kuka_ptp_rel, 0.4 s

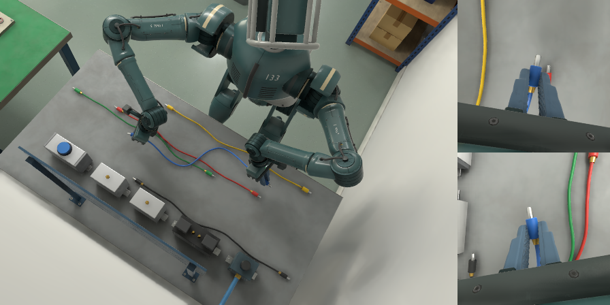R joints 105 47 -118 113 -107 88 -42, 452 -280 85, 18 -40 -90, -94 -34 -4, 14. L joints 116 34 -127 132 -95 85 -5, 336 217 89, 12 41 -90, 99 -15 6, 14. Torso joints 367. Base. Camera 789 196 1392, -34 -11 -94, -53 84 9

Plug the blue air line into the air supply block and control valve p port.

R: PTP_REL {A1 0.78, A2 -13.73, A3 4.64, A4 -0.65, A5 1.47, A6 -1.36, A7 -2.25}
R: GRIP(0.0)
L: PTP_REL {A1 2.80, A2 8.85, A3 0.97, A4 0.56, A5 -8.83, A6 -0.38, A7 -22.77}
L: GRIP(0.0)
SET_torso({t1 -1.7})
